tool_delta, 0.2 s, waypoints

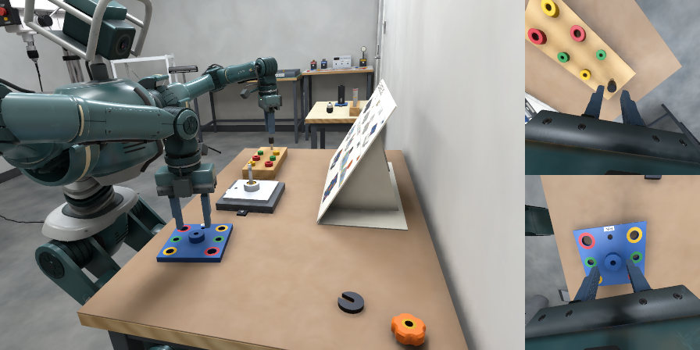R -169 340 617, -1 100 0, 100 1 0, 48. L 6 288 1155, 0 100 0, -25 0 97, 30. Base. Camera 395, -3 37 93, 100 7 0

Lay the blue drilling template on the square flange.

R499500503500500500500 L500500500 B500500500
